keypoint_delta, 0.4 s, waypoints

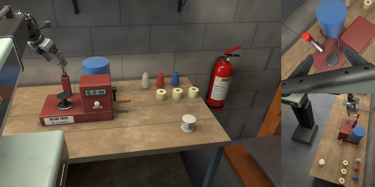R -410 433 952, 23 87 44, 89 0 -46, 95. Camera 707, 1 55 84, 100 -1 0

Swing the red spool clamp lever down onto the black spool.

R508486492537478501427479582
